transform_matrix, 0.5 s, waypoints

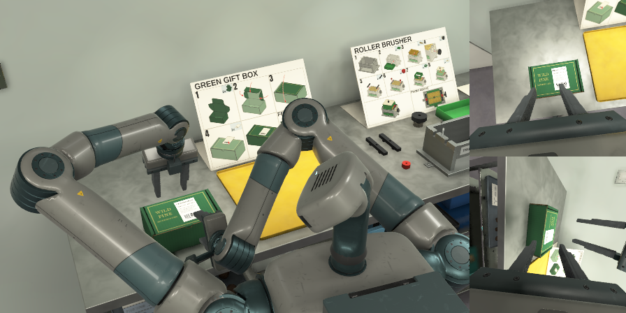R 469 202 992, 90 11 -42, 42 5 91, 60. L 582 257 1050, 34 4 -94, 11 -99 0, 60. Base. Camera -633 371 1947, 81 -20 -56, -26 -96 -5
right matrix: -0.119 0.418 0.901 0.469 0.993 0.047 0.109 0.202 0.003 0.907 -0.421 0.992; gripper: 0.060
left matrix: 0.933 0.115 0.341 0.582 0.109 -0.993 0.035 0.257 0.343 0.004 -0.939 1.050; gripper: 0.060
base: 0.000 0.000 0.000

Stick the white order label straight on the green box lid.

done
